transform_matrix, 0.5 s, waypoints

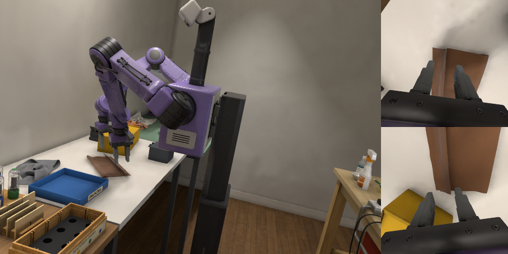R 468 -152 73, -10 -13 -99, 60 78 -16, 39. L 324 -7 73, -12 -12 -99, 75 64 -17, 39. Base. Camera -146 1205 554, 15 -96 -22, -97 -19 17
right matrix: -0.791 0.604 -0.102 0.468 0.612 0.781 -0.125 -0.152 0.004 -0.161 -0.987 0.073; gripper: 0.039
left matrix: -0.653 0.749 -0.116 0.324 0.757 0.642 -0.119 -0.007 -0.015 -0.166 -0.986 0.073; gripper: 0.039
base: 0.000 0.000 0.000

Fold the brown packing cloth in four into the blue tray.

right matrix: -0.979 0.201 -0.039 0.438 0.204 0.974 -0.100 -0.139 0.018 -0.106 -0.994 0.078; gripper: 0.042
left matrix: -0.252 0.962 -0.106 0.366 0.966 0.244 -0.082 -0.008 -0.053 -0.123 -0.991 0.078; gripper: 0.042
